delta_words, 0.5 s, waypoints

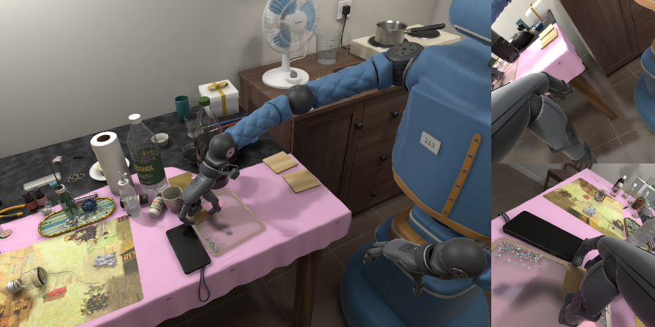R -162 712 649, 9 98 -16, -91 2 -41, 28, tips 17 17 108, 27 77 109, 6 45 66, -13 41 58. L 331 721 463, 0 100 0, 52 0 -85, 96, tips 17 13 122, 29 -106 123, 6 -107 125, -18 -107 121. Camera 720, -3 62 78, 100 5 0

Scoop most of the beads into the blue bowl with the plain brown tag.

R right 0 close 15t500503499i499495499m500500500r500500500 L right 0
